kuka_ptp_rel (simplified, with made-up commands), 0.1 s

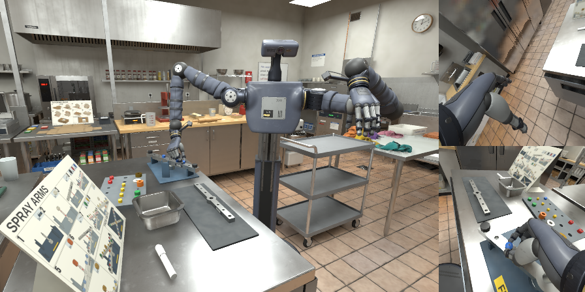R joints 12 120 -89 120 66 32 46, 227 -465 981, 8 42 -90, 98 -20 0, 6, tips 16 32 124, 17 60 125, 6 45 63, -10 43 56, -22 41 51. L joints 81 49 -53 107 63 -97 47, 561 239 1246, 0 0 -100, -100 0 0, 96, tips 15 12 123, 21 -106 124, 4 -106 125, -13 -107 122, -28 -104 102. Torso joints 808. Base. Camera 1398 -80 1392, -95 -15 -26, -16 99 1

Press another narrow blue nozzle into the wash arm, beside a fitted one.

R: PTP_REL {A1 0.17, A2 0.09, A3 -0.30, A4 0.24, A5 0.19, A6 0.05, A7 -0.41}
R: GRIP(0.0)
L: PTP_REL {A1 -0.04, A2 0.19, A3 0.09, A4 0.23, A5 0.09, A6 -0.01, A7 0.06}
